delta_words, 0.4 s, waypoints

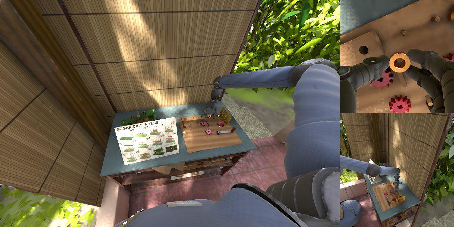R 366 795 738, 1 100 0, 96 -1 -28, 25, tips 0 -23 176, 15 25 178, -15 24 178. Base. Head -13 46. Camera 870, 0 72 69, 100 0 0

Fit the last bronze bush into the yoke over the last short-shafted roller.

R left 141 up 45 near 14 tipaway 0 close 15t500511496i500491497m500490497 B500500500 E501500
